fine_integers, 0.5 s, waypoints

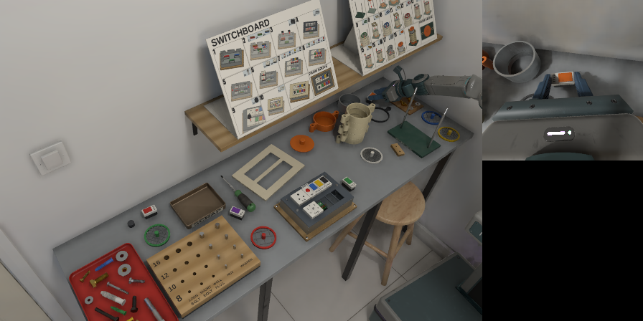R -81 -818 43, 30 -73 -62, -93 -37 0, 46. Base. Camera 1140 153 1182, -33 -59 -74, -87 49 0
-8097,-81811,4254,20384,-13773,9893,4585,0,0,0

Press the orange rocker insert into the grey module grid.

-5805,-77944,13149,22242,-13364,9117,3598,6,-2,0
